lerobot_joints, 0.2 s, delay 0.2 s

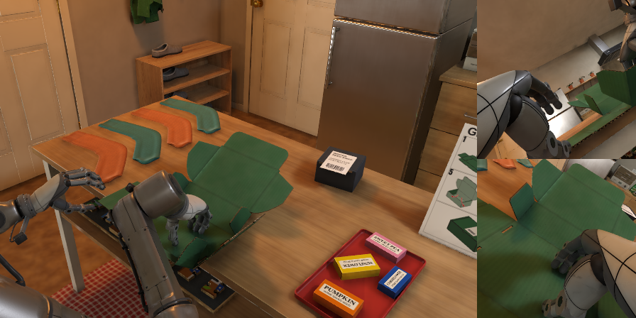R joints 34 23 -50 111 14 -84 63, 603 -27 20, 0 15 -99, 100 9 1, 52, tips 13 17 134, 25 84 135, 7 85 135, -11 85 131. L joints -3 54 -36 107 -108 -32 151, 526 235 44, 83 -29 -47, -45 15 -88, 52, tips 13 -17 134, 25 -85 135, 6 -85 135, -11 -86 131. Torso joints 736. Base. Camera 65 -634 700, 67 55 -50, 65 -76 3
{"right_j1.pos": 34.0, "right_j2.pos": 23.1, "right_j3.pos": -49.7, "right_j4.pos": 111.4, "right_j5.pos": 13.5, "right_j6.pos": -84.5, "right_j7.pos": 63.3, "right_grip.pos": 50, "right_thumb_x.pos": 13.0, "right_thumb_y.pos": 16.8, "right_thumb_z.pos": 134.0, "right_index_x.pos": 25.0, "right_index_y.pos": 84.5, "right_index_z.pos": 135.5, "right_middle_x.pos": 6.6, "right_middle_y.pos": 85.4, "right_middle_z.pos": 135.3, "right_ring_x.pos": -11.1, "right_ring_y.pos": 85.3, "right_ring_z.pos": 131.2, "left_j1.pos": -3.2, "left_j2.pos": 53.8, "left_j3.pos": -35.6, "left_j4.pos": 106.7, "left_j5.pos": -107.7, "left_j6.pos": -31.8, "left_j7.pos": 150.6, "left_grip.pos": 50, "left_thumb_x.pos": 13.0, "left_thumb_y.pos": -16.7, "left_thumb_z.pos": 133.8, "left_index_x.pos": 25.3, "left_index_y.pos": -84.6, "left_index_z.pos": 135.5, "left_middle_x.pos": 6.2, "left_middle_y.pos": -84.8, "left_middle_z.pos": 135.1, "left_ring_x.pos": -11.0, "left_ring_y.pos": -85.6, "left_ring_z.pos": 131.4, "t1.pos": 735.8, "forward.pos": 0.0, "left.pos": 0.0, "turn_left.pos": 0.0}

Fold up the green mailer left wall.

{"right_j1.pos": 33.9, "right_j2.pos": 23.1, "right_j3.pos": -49.7, "right_j4.pos": 110.7, "right_j5.pos": 14.5, "right_j6.pos": -84.3, "right_j7.pos": 63.1, "right_grip.pos": 55, "right_thumb_x.pos": 13.3, "right_thumb_y.pos": 16.8, "right_thumb_z.pos": 133.9, "right_index_x.pos": 25.0, "right_index_y.pos": 84.5, "right_index_z.pos": 135.5, "right_middle_x.pos": 6.4, "right_middle_y.pos": 94.1, "right_middle_z.pos": 138.2, "right_ring_x.pos": -11.1, "right_ring_y.pos": 85.3, "right_ring_z.pos": 131.2, "left_j1.pos": 2.9, "left_j2.pos": 53.4, "left_j3.pos": -38.1, "left_j4.pos": 101.0, "left_j5.pos": -109.3, "left_j6.pos": -30.7, "left_j7.pos": 155.0, "left_grip.pos": 50, "left_thumb_x.pos": 12.9, "left_thumb_y.pos": -16.5, "left_thumb_z.pos": 134.3, "left_index_x.pos": 25.5, "left_index_y.pos": -84.0, "left_index_z.pos": 135.6, "left_middle_x.pos": 6.2, "left_middle_y.pos": -84.8, "left_middle_z.pos": 135.2, "left_ring_x.pos": -11.0, "left_ring_y.pos": -85.7, "left_ring_z.pos": 131.4, "t1.pos": 735.3, "forward.pos": 0.0, "left.pos": 0.0, "turn_left.pos": 0.0}
